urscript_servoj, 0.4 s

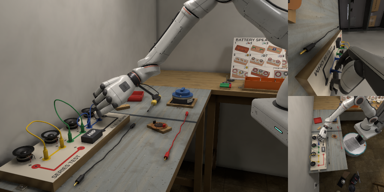R joints 24 44 97 -67 -53 -1, 793 -140 849, 74 -18 -65, 29 95 8, 0, tips 23 51 155, 26 81 158, 9 64 89, -14 61 80, -32 59 72. Torso joints 504. Base. Camera 641 865 1232, -4 -96 -29, -100 4 -2
servoj([0.4155, 0.7714, 1.6892, -1.1627, -0.9316, -0.0091])
rq_move(255)
set_thumb([0.023, 0.051, 0.155])
set_index([0.026, 0.081, 0.158])
set_middle([0.009, 0.064, 0.089])
set_ring([-0.014, 0.061, 0.080])
set_little([-0.032, 0.059, 0.072])
set_torso([0.504])
set_base([0.000, 0.000, 0.0000])

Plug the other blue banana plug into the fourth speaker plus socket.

servoj([0.4145, 0.7734, 1.6780, -1.1707, -0.9280, 0.0016])
rq_move(244)
set_thumb([0.022, 0.047, 0.155])
set_index([0.025, 0.085, 0.158])
set_middle([0.009, 0.064, 0.090])
set_little([-0.032, 0.059, 0.073])
set_base([0.000, 0.000, -0.0002])
